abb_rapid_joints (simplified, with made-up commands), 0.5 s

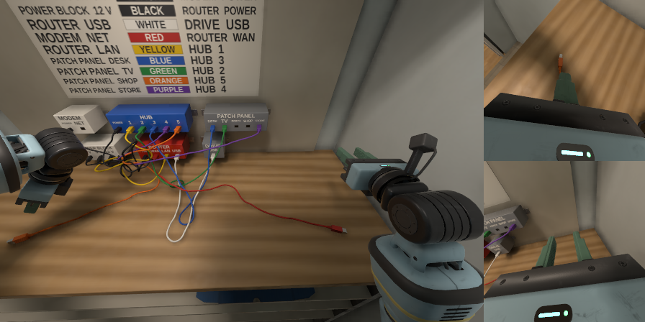R joints 41 10 -1 141 4 -79 9, 530 -269 213, 98 0 -20, 0 -100 -1, 34. L joints 137 60 -129 97 73 -106 144, 450 536 99, -25 65 -72, 93 36 1, 0. Torso joints 426. Base. Head 0 40. Camera 188 0 475, 76 0 -64, 0 -100 0
T_ROB_R: MoveAbsJ [41.3,10.1,-0.5,141.0,4.4,-79.0,8.7], v10, fine, tool0;
T_ROB_R: g_MoveTo 33.7;
T_ROB_L: MoveAbsJ [137.4,59.9,-128.7,97.2,73.0,-106.4,143.9], v10, fine, tool0;
T_ROB_L: g_MoveTo 0.0;
Set_torso [426.5];
Set_base [0.0,0.0,0.0];
Set_head [0.0,40.2];

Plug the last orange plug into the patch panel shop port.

T_ROB_R: MoveAbsJ [41.4,10.1,-0.5,141.0,4.4,-79.0,8.7], v10, fine, tool0;
T_ROB_L: MoveAbsJ [133.5,63.1,-130.3,91.3,70.2,-101.1,142.6], v150, fine, tool0;
T_ROB_L: g_MoveTo 34.0;
Set_base [0.1,0.0,0.0];
